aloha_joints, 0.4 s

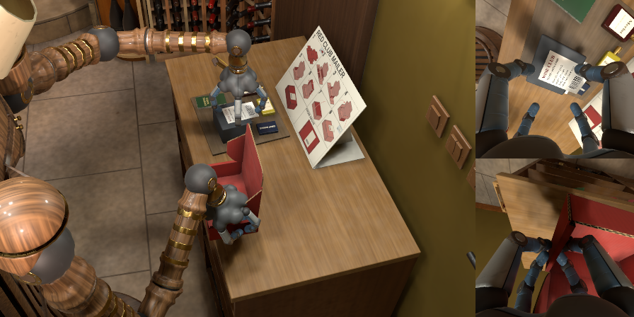R joints 32 14 -66 125 -1 -113 -15, 575 -53 926, 38 -3 -92, 61 76 23, 13, tips 0 -20 172, 15 2 172, -1 13 172, -22 -7 172. L joints 53 66 -84 84 66 -93 -85, 745 385 934, 0 0 -100, 39 92 0, 111, tips 0 65 179, 65 0 179, 0 -65 179, -65 0 179. Torso joints 411. Base. Camera 224 -901 2329, 24 59 -77, 93 -38 0
[0.932, 1.158, -1.459, 1.465, 1.145, -1.625, -1.478, 0.57, 0.000, 0.065, 0.179, 0.065, 0.000, 0.179, 0.000, -0.065, 0.179, -0.065, 0.000, 0.179, 0.565, 0.246, -1.153, 2.176, -0.025, -1.968, -0.254, 0.07, 0.000, -0.020, 0.172, 0.015, 0.002, 0.172, -0.001, 0.013, 0.172, -0.022, -0.007, 0.172, 0.411, 0.000, 0.000, 0.000]

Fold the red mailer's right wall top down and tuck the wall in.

[0.935, 1.157, -1.460, 1.470, 1.144, -1.627, -1.476, 0.57, 0.000, 0.065, 0.179, 0.066, 0.000, 0.179, 0.000, -0.065, 0.179, -0.065, 0.000, 0.179, 0.570, 0.241, -1.153, 2.180, -0.027, -1.968, -0.258, 0.06, 0.000, -0.018, 0.171, 0.013, 0.001, 0.171, 0.000, 0.012, 0.172, -0.021, -0.006, 0.172, 0.411, 0.000, 0.000, 0.000]
